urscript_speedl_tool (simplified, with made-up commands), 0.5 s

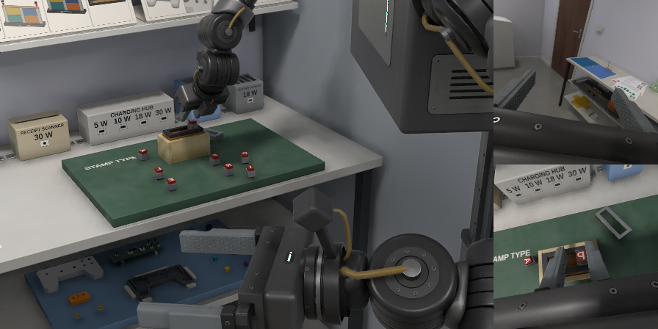R -143 604 1622, -37 71 60, 86 1 52, 28. L -70 362 557, -97 7 21, 21 -1 98, 110. Camera 727, -1 41 91, 100 2 0

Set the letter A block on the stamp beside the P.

right: speedl(in_tool([0.037, -0.154, 0.000, 0.18, -0.19, -0.21]), a=5)
right: rq_move(190)
left: speedl(in_tool([0.000, 0.000, 0.000, 0.00, 0.00, 0.00]), a=5)
left: rq_move(0)
